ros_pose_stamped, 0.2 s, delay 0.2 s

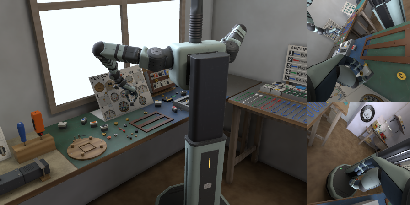R 281 -321 114, -1 -1 -100, -98 19 0, 24, tips 12 21 105, 20 58 105, 5 57 105, -8 34 55. L 378 281 112, 0 0 -100, 18 98 0, 16, tips 13 -25 104, 21 -54 105, 5 -54 104, -8 -36 47. Base. Camera -1213 645 800, 87 -28 -40, -32 -95 -2
right_pose: {position: {x: 0.2814, y: -0.3211, z: 0.1141}, orientation: {x: 0.636, y: -0.771, z: 0.001, w: 0.005}}
right_gripper: {position: 0.0236}
right_thumb: {thumb_x: 0.0122, thumb_y: 0.0212, thumb_z: 0.1047}
right_index: {index_x: 0.0198, index_y: 0.0576, index_z: 0.1051}
right_middle: {middle_x: 0.0053, middle_y: 0.0572, middle_z: 0.1050}
right_ring: {ring_x: -0.0084, ring_y: 0.0340, ring_z: 0.0555}
left_pose: {position: {x: 0.3782, y: 0.2806, z: 0.1119}, orientation: {x: -0.089, y: -0.996, z: 0.000, w: 0.002}}
left_gripper: {position: 0.0162}
left_thumb: {thumb_x: 0.0128, thumb_y: -0.0254, thumb_z: 0.1039}
left_index: {index_x: 0.0206, index_y: -0.0541, index_z: 0.1049}
left_middle: {middle_x: 0.0055, middle_y: -0.0542, middle_z: 0.1044}
left_ring: {ring_x: -0.0083, ring_y: -0.0358, ring_z: 0.0468}
base: {forward: 0.0000, left: 0.0000, turn_left: 0.000}

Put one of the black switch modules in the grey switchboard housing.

right_pose: {position: {x: 0.2819, y: -0.3212, z: 0.1138}, orientation: {x: 0.636, y: -0.771, z: 0.001, w: 0.005}}
right_thumb: {thumb_x: 0.0122, thumb_y: 0.0210, thumb_z: 0.1047}
right_index: {index_x: 0.0198, index_y: 0.0578, index_z: 0.1051}
right_middle: {middle_x: 0.0054, middle_y: 0.0574, middle_z: 0.1051}
right_ring: {ring_x: -0.0084, ring_y: 0.0340, ring_z: 0.0556}
left_pose: {position: {x: 0.3800, y: 0.2415, z: 0.1519}, orientation: {x: -0.057, y: -0.998, z: 0.001, w: 0.004}}
left_gripper: {position: 0.0012}
left_thumb: {thumb_x: 0.0166, thumb_y: -0.0564, thumb_z: 0.0889}
left_index: {index_x: 0.0181, index_y: -0.0389, index_z: 0.0995}
left_middle: {middle_x: 0.0044, middle_y: -0.0387, middle_z: 0.0968}
left_ring: {ring_x: -0.0083, ring_y: -0.0354, ring_z: 0.0471}
base: {forward: 0.0001, left: 0.0000, turn_left: 0.000}
